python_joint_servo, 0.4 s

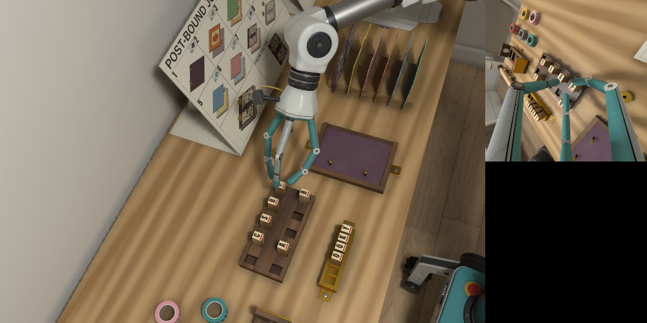R joints 94 30 -96 80 -61 58 -56, 602 97 78, -6 61 -79, 7 -79 -61, 32, tips 0 -23 200, 19 11 200, -19 11 200. Torso joints 256. Camera 374 518 966, 31 -41 -86, -87 -48 -8
arm.servo_j([1.644, 0.527, -1.668, 1.400, -1.058, 1.011, -0.976])
arm.gripper.move(0.032)
arm.move_thumb(0.000, -0.023, 0.200)
arm.move_index(0.019, 0.011, 0.200)
arm.move_middle(-0.019, 0.011, 0.200)
torso.move(0.256)

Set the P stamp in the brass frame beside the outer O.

arm.servo_j([1.639, 0.524, -1.669, 1.388, -1.062, 1.009, -0.983])
arm.gripper.move(0.031)
arm.move_thumb(0.000, -0.022, 0.199)
arm.move_index(0.018, 0.011, 0.199)
arm.move_middle(-0.019, 0.011, 0.199)
